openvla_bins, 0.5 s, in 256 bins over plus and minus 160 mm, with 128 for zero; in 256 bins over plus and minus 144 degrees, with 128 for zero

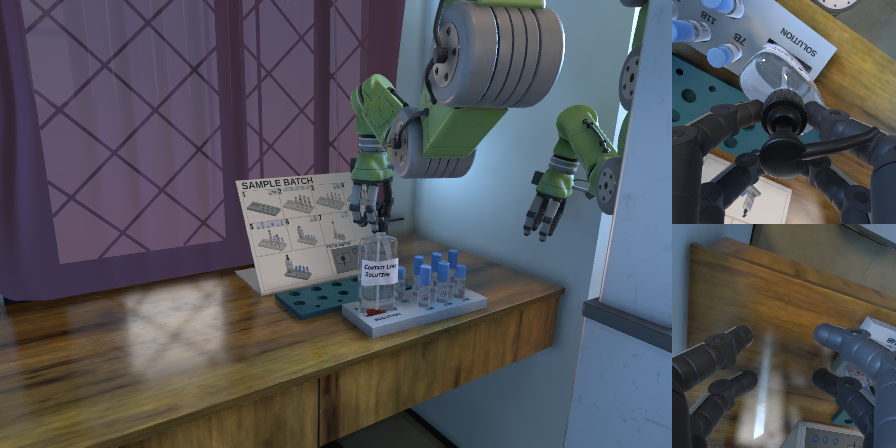R 490 16 1096, -17 92 36, -62 18 -77, 41, tips 19 -29 146, 18 29 147, -18 29 146, -18 -29 146. L 74 -1 957, -1 97 25, -49 22 -85, 23, tips 18 19 146, 18 -20 146, -18 -6 141, -18 5 142. Base. Camera 1206, 1 -97 -25

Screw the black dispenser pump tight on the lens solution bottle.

128 128 128 128 128 128 83 128 128 128 128 128 128 128 128 128 128 128 128 140 127 134 127 178 141 17 128 128 128 128 128 128 128 128 128 128 128 128 128 128 128
